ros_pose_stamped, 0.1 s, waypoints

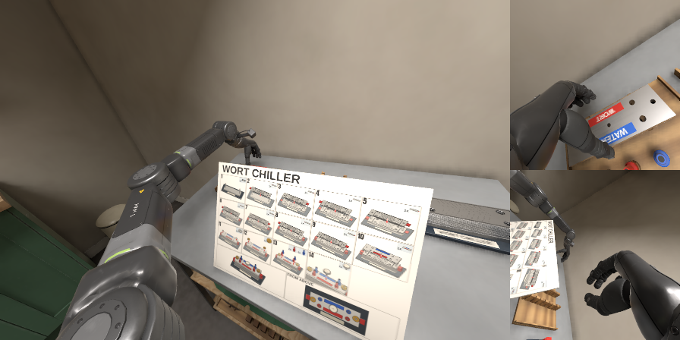R 480 -29 359, 38 54 -75, -9 83 56, 14, tips 15 32 124, 24 61 126, 6 61 125, -10 40 66, -21 39 60. L 598 617 82, 3 -9 -100, -94 -33 0, 89, tips 15 6 125, 21 -99 126, 4 -99 125, -12 -99 122, -28 -99 105. Base. Head 47 24. Camera 175 69 476, 51 67 -54, 71 -68 -17
right_pose: {position: {x: 0.4803, y: -0.0289, z: 0.3588}, orientation: {x: 0.016, y: 0.934, z: 0.295, w: 0.201}}
right_gripper: {position: 0.0138}
right_thumb: {thumb_x: 0.0153, thumb_y: 0.0324, thumb_z: 0.1244}
right_index: {index_x: 0.0242, index_y: 0.0609, index_z: 0.1258}
right_middle: {middle_x: 0.0062, middle_y: 0.0615, middle_z: 0.1250}
right_ring: {ring_x: -0.0099, ring_y: 0.0405, ring_z: 0.0659}
right_little: {little_x: -0.0210, little_y: 0.0388, little_z: 0.0598}
left_pose: {position: {x: 0.5984, y: 0.6170, z: 0.0822}, orientation: {x: 0.816, y: -0.577, z: 0.037, w: 0.026}}
left_gripper: {position: 0.0895}
left_thumb: {thumb_x: 0.0149, thumb_y: 0.0057, thumb_z: 0.1247}
left_index: {index_x: 0.0208, index_y: -0.0989, index_z: 0.1257}
left_middle: {middle_x: 0.0044, middle_y: -0.0987, middle_z: 0.1251}
left_ring: {ring_x: -0.0120, ring_y: -0.0993, ring_z: 0.1217}
left_little: {little_x: -0.0281, little_y: -0.0992, little_z: 0.1049}
base: {forward: 0.0000, left: 0.0000, turn_left: 0.000}
head: {pan: 0.822, tilt: 0.420}

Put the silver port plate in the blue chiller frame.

right_pose: {position: {x: 0.4803, y: -0.0297, z: 0.3588}, orientation: {x: 0.019, y: 0.935, z: 0.290, w: 0.201}}
right_gripper: {position: 0.0147}
right_thumb: {thumb_x: 0.0154, thumb_y: 0.0315, thumb_z: 0.1239}
right_index: {index_x: 0.0247, index_y: 0.0610, index_z: 0.1249}
right_ring: {ring_x: -0.0100, ring_y: 0.0407, ring_z: 0.0661}
right_little: {little_x: -0.0207, little_y: 0.0388, little_z: 0.0598}
left_pose: {position: {x: 0.5985, y: 0.6139, z: 0.0824}, orientation: {x: 0.815, y: -0.577, z: 0.037, w: 0.026}}
left_gripper: {position: 0.0888}
left_middle: {middle_x: 0.0044, middle_y: -0.0988, middle_z: 0.1251}
left_ring: {ring_x: -0.0120, ring_y: -0.0994, ring_z: 0.1217}
left_little: {little_x: -0.0282, little_y: -0.0990, little_z: 0.1051}
base: {forward: 0.0000, left: -0.0002, turn_left: 0.001}
head: {pan: 0.806, tilt: 0.418}
